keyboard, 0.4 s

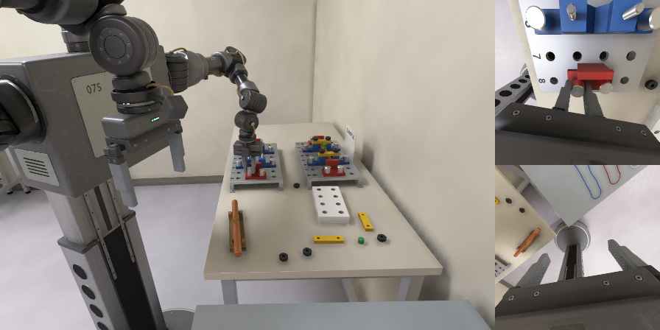R -165 221 421, 0 100 0, -42 0 -91, 110. L -23 533 1062, 0 100 0, 97 0 -26, 23. Camera 611, -3 43 90, 100 6 0

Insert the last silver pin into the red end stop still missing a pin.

L> a1 f9 x23
